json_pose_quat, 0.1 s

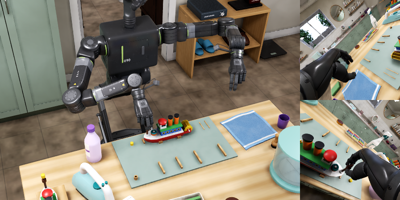R 486 -79 115, 11 1 -99, 99 -1 11, 10, tips 15 33 124, 24 57 126, 7 58 125, -10 43 56, -22 41 51. L 502 355 243, 31 -16 -94, -84 41 -34, 34, tips 15 -22 125, 24 -71 125, 6 -72 125, -10 -41 66, -22 -39 60. Base. Camera 1788 -595 1429, -71 29 -64, 37 93 1
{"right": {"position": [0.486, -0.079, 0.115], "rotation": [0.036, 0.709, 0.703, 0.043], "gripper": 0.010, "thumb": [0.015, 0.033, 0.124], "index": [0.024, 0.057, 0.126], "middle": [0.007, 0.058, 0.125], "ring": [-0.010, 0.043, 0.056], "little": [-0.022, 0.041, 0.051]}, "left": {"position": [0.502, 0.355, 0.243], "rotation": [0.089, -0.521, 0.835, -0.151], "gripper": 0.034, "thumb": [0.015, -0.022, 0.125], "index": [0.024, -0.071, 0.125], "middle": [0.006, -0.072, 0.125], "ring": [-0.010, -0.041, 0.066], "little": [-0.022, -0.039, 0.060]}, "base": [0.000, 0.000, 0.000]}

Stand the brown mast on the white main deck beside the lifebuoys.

{"right": {"position": [0.486, -0.079, 0.112], "gripper": 0.000, "thumb": [0.017, 0.047, 0.120], "index": [0.022, 0.050, 0.123], "middle": [0.006, 0.053, 0.122], "little": [-0.021, 0.040, 0.052]}, "left": {"gripper": 0.035, "index": [0.024, -0.072, 0.125], "ring": [-0.010, -0.041, 0.065]}}
